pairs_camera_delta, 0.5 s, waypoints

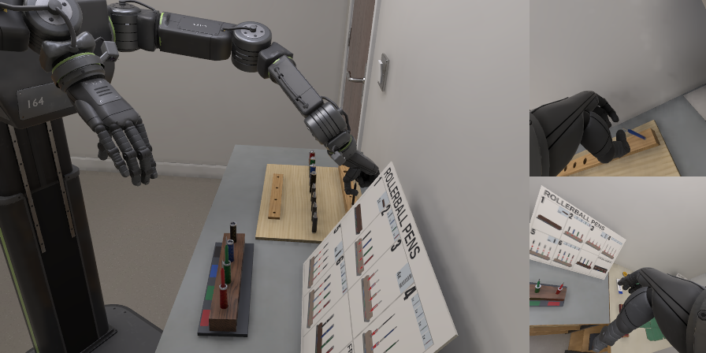R -193 -19 602, -2 89 46, 81 29 -51, 81, tips 13 -10 103, 18 89 104, 3 90 105, -11 90 102, -24 88 86. L 221 43 998, -2 88 47, -98 7 -17, 8, tips 14 -25 90, 15 -54 92, 5 -37 62, -8 -34 55, -18 -33 50. Base. Camera 616, 2 -89 -46

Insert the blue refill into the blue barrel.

R: position x=+0 y=+0 z=+0 | L: position x=+0 y=+36 z=+19 rotation rx=+0.1 ry=-0.1 rz=+0.1 grip=-1 thumb thumb_x=+0 thumb_y=+0 thumb_z=+1 index index_x=+0 index_y=+0 index_z=+0 middle middle_x=+0 middle_y=+0 middle_z=+0 ring ring_x=+0 ring_y=+0 ring_z=+0 little little_x=+0 little_y=+0 little_z=+0 | base forward=+0 left=+0 turn_left=+0.0
